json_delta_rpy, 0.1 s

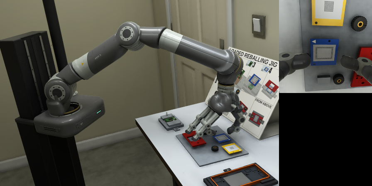R 723 131 34, -9 -8 -99, -72 -69 12, 48, tips 0 -36 157, 30 125 157, 0 35 160, -30 125 157. Base. Camera 1037 -916 644, -50 79 -35, 86 49 -13

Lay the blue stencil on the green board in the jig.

{"arm": {"position": {"x": -0.4, "y": 0.0, "z": -4.9}}}
